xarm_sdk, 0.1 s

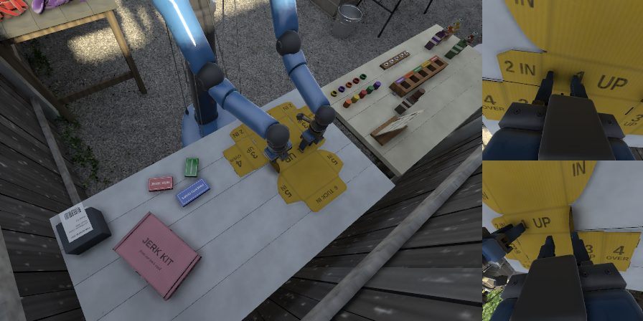R 613 -54 92, 1 28 -96, -1 -96 -28, 36. L 614 136 15, 1 0 -100, -1 -100 0, 36. Base. Camera 827 -465 893, -32 31 -90, 57 82 8
right.set_servo_cartesian([613.0, -54.0, 91.8, -163.5, -0.4, -0.6])
right.set_gripper_position(324)
left.set_servo_cartesian([614.3, 136.4, 14.8, -179.9, -0.6, -0.4])
left.set_gripper_position(326)
base.move(0.0, 0.0, 0.0)

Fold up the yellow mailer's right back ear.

right.set_servo_cartesian([616.9, -15.1, 66.2, -157.5, 0.2, -0.1])
right.set_gripper_position(326)
left.set_servo_cartesian([613.7, 136.0, -3.5, -180.2, 0.1, -0.5])
left.set_gripper_position(327)
base.move(0.0, 0.4, 0.1)
